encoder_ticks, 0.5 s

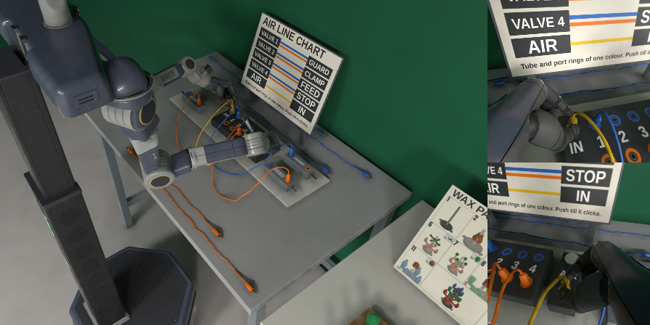R joints -27 18 48 79 30 -63 -13, 550 -144 925, 5 58 -81, 100 -8 0, 1, tips 14 36 124, 15 59 125, 6 45 62, -11 43 56, -22 42 51. L joints -20 28 36 65 25 -56 -8, 612 103 926, 4 -59 -81, -100 -9 2, 1, tips 15 -35 123, 16 -59 125, 6 -45 63, -10 -43 55, -22 -42 50. Torso joints 731. Base. Camera -220 -1030 1980, 44 56 -70, 79 -61 1
1738,2248,2594,2945,2387,1335,1898,1,14,36,124,15,59,125,6,45,62,-11,43,56,-22,42,51,1824,2364,2458,2784,2330,1407,1959,1,15,-35,123,16,-59,125,6,-45,63,-10,-43,55,-22,-42,50,731,0,0,2048

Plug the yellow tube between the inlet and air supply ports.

1743,2247,2594,2911,2396,1360,1876,0,18,63,113,21,33,113,6,44,63,-10,43,55,-22,42,51,1830,2363,2459,2749,2341,1434,1936,0,21,-62,112,21,-35,113,6,-45,63,-10,-43,56,-22,-42,50,731,0,0,2048
